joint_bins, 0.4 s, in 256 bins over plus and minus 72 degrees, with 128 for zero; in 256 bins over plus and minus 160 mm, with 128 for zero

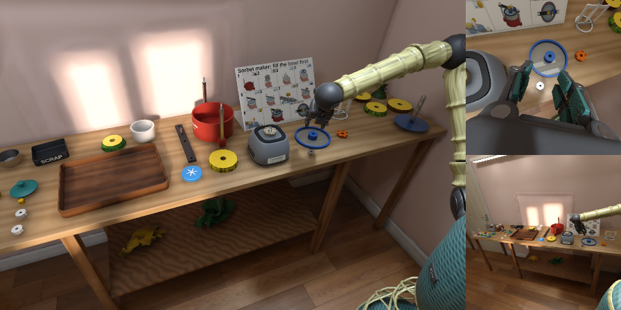R joints 162 40 28 113 -76 -96 -56, 628 -422 183, 5 -60 -80, -100 -9 0, 49. Torso joints 401. Base. Camera 687 601 816, 20 -74 -65, -96 -28 2

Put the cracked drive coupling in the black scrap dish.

121 129 134 108 147 129 129 125 127 128 128 128
